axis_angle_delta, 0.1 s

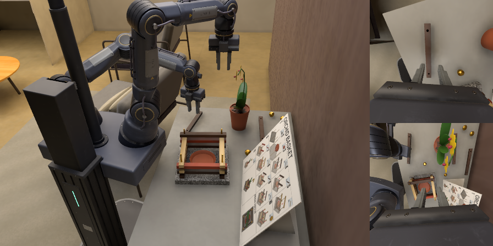R 301 -428 400, -1 0 -100, 25 -97 0, 27. L 393 -251 98, 2 0 -100, -11 -99 0, 34. Base. Camera -750 -750 937, 73 35 -59, 39 -92 -6

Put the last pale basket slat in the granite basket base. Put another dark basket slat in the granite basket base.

right position: 5.8 -3.0 0.3; rotation: 0.61 -0.79 -0.07 0.4
left position: 1.4 0.9 -1.9; rotation: 0.04 0.17 0.98 4.9
base: 0.0 0.0 0.0
